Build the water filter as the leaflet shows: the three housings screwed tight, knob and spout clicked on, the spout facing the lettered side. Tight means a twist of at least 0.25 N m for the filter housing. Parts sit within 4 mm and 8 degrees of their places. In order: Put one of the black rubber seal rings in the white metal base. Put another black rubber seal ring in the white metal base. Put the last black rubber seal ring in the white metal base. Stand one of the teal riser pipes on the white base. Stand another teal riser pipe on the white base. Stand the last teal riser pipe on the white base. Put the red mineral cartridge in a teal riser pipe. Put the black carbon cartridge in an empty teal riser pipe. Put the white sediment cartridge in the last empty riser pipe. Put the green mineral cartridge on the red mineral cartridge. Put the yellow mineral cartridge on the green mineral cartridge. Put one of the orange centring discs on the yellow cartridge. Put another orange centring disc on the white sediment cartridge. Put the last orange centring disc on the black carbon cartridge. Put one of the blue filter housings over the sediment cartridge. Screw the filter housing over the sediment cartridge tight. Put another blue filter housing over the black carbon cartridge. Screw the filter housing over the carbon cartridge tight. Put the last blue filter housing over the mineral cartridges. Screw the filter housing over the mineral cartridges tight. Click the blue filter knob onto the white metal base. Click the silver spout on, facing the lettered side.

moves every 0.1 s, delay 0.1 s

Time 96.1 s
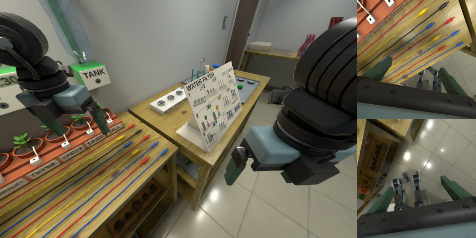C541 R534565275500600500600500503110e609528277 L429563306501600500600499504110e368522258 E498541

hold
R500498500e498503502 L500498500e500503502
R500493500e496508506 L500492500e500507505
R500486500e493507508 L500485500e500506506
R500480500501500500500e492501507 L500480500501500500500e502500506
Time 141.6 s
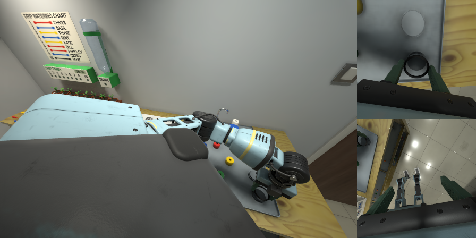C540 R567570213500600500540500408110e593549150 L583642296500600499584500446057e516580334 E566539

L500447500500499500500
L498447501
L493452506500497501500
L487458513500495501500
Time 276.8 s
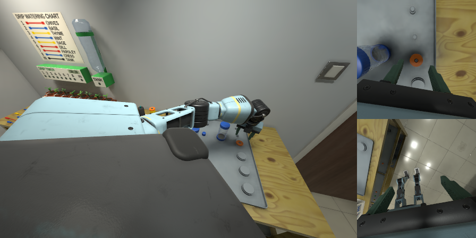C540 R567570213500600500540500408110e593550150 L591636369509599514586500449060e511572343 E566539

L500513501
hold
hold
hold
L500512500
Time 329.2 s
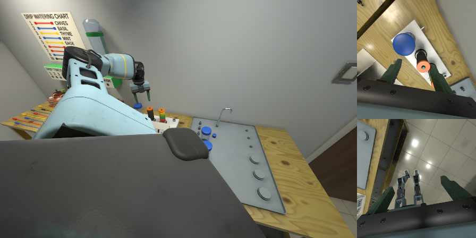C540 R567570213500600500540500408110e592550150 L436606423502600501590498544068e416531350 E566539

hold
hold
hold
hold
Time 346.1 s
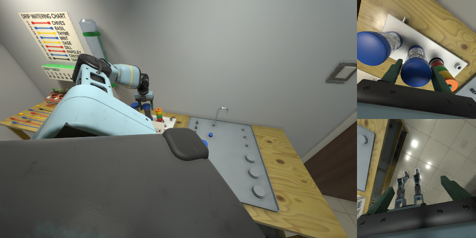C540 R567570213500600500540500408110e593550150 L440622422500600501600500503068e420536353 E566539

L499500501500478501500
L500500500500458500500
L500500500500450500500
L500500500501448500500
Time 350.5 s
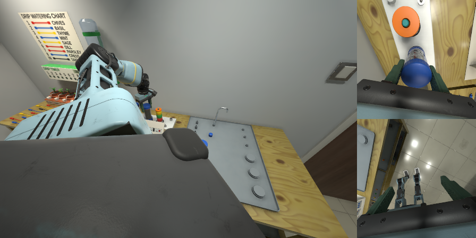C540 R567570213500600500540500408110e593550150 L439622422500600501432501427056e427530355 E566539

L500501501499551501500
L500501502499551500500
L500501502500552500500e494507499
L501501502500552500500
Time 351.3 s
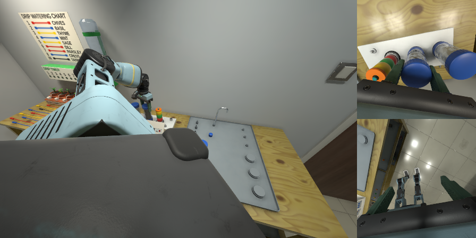C540 R567570213500600500540500408110e594550150 L439622422500600500427500568056e423533354 E566539

L502501501499552500500
L502501501499552500500
L502501501499552499500
L502501500499552499500
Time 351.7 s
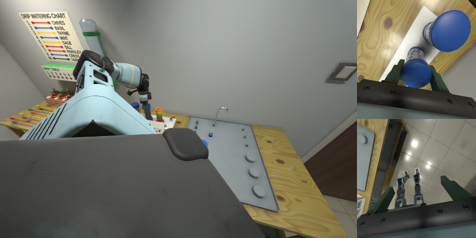C540 R567570213500600500540500408110e594550150 L439622422499600501496499600056e422534354 E566539

L502501500498551500500
L502501500498551500500
L502501500498552500500
L502501499499552500500e497507501
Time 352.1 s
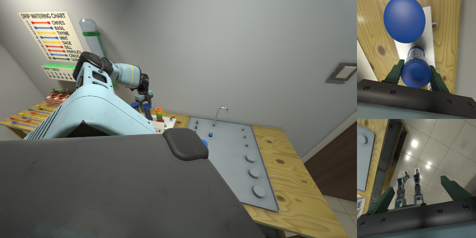C540 R567570213500600500540500408110e594550150 L439622422500600501568499574056e422535354 E566539

L502501499499550501500
L502501499499541501500
L501501499499529501512
L501501499499515501500
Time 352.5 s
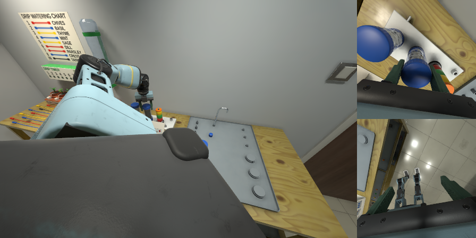C540 R567570213500600500540500408110e594550150 L440623422501600501599499516057e421537353 E566539

hold
hold
L500500500500497500500
L500500500500478500500
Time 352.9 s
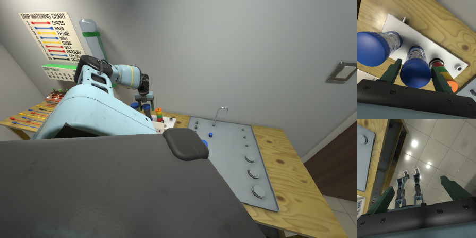C540 R567570213500600500540500408110e594550150 L440623422500600500600500508068e421537353 E566539

L500500500500458500500
L500500500500450500500
L500500500501449500500
L500500500501448501500
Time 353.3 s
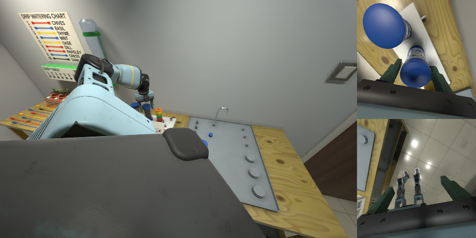C540 R567570213500600500540500408110e593550150 L440623422500600500577500563068e421537354 E566539

L500500500500448500500e500501500
L500500500500448500500
L500500500501448500500
L500500500501448500500
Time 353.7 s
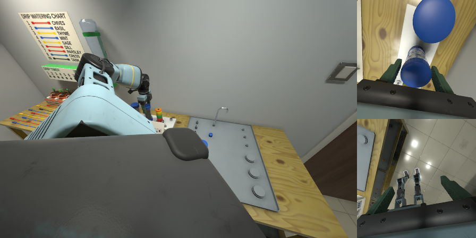C540 R567570213500600500540500408110e594550150 L440623422500600500509500600068e422536354 E566539

L500500500501448500500
L500500500501448500500
L500500500500448500500
L500499500500448500500
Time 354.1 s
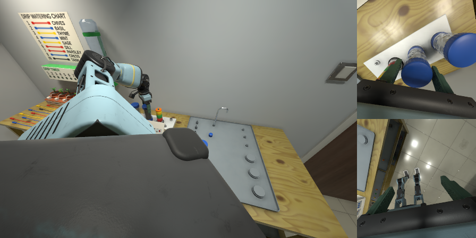C540 R567570213500600500540500408110e593550150 L440623422500600500436500577068e423534354 E566539

L500500500500448500500
L500500500501448500500
L500500500501448501500e501498500
L500500500500448500500
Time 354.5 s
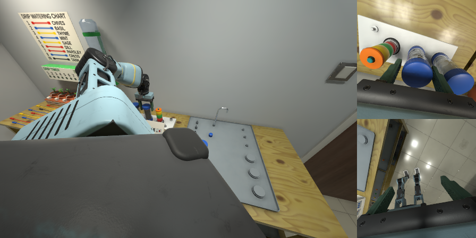C540 R567570213500600500540500408110e593550150 L440623422500600501400500508068e425533355 E566539

L500500500500448500500
L500500500500448500500
L500500500501449500500
L500500500501449501500
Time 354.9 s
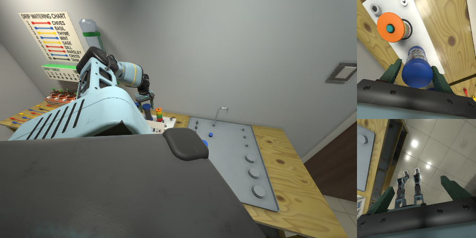C540 R567570213500600500540500408110e594550150 L440623422500600500424500435068e426532355 E566539

L501499500500448500500
L500500500500448500500
L500500500501450500500
L500500500501459500500
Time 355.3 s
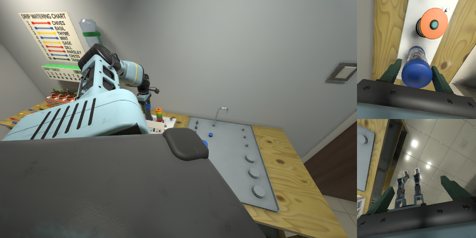C540 R567570213500600500540500408110e594550150 L440623422500600500492500400068e428530356 E566539

L500499500500471500500e501500500
L500500500500485500500
L500501500500495500500
hold
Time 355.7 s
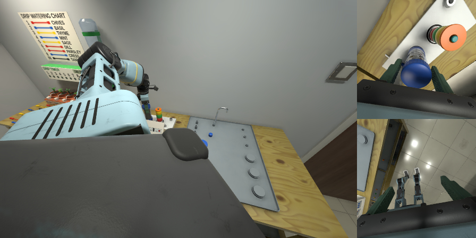C540 R567570213500600500540500408110e593550150 L439622422500600501529501404068e429529356 E566539

L500500500500500500481
hold
hold
hold
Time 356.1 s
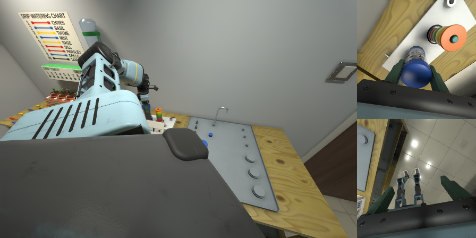C540 R567570213500600500540500408110e593550150 L439622422500600501529501404057e429529356 E566539

hold
L500500500500500500492
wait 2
L500500500499523500500
L500500500499545500500
L500500500499552500500
L500500500499553500500
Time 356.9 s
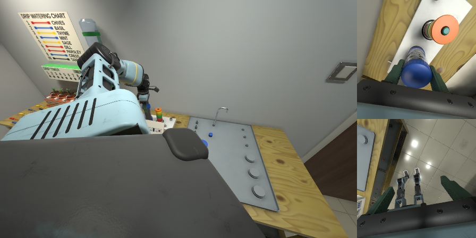C540 R567570213500600500540500408110e593550150 L439623422500600501497501400057e428529356 E566539

L500500501499553500500
L500500501499553500500
L500500501498553500500
L500500501499553501500
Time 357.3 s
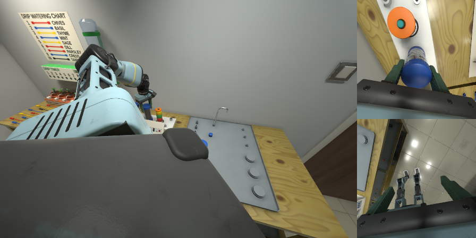C540 R567570213500600500540500408110e593550150 L439623422500600501426501433057e426530355 E566539

L500500502499553501500
L500500502499553501500
L500500502500553501500
L501501502500553501500
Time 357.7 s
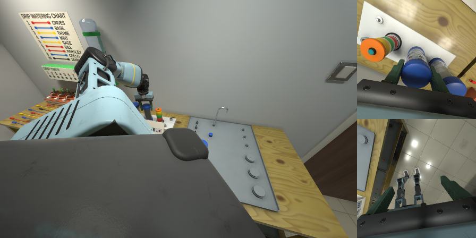C540 R567570213500600500540500408110e594550150 L439623422500600500400500506057e425532355 E566539

L501501502500553501500e495507499
L501501502500553500500
L502501502500553500500
L502501501500554500500
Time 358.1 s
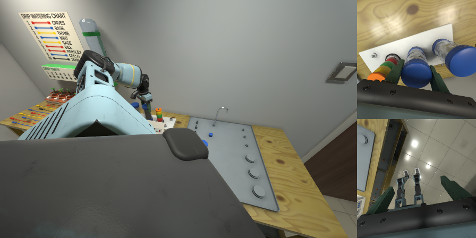C540 R567570213500600500540500408110e594550150 L439623422500600500435500576057e423534354 E566539

L502501501499554500500
L502501501499553500500
L502501501499553500500
L503501500499553500500
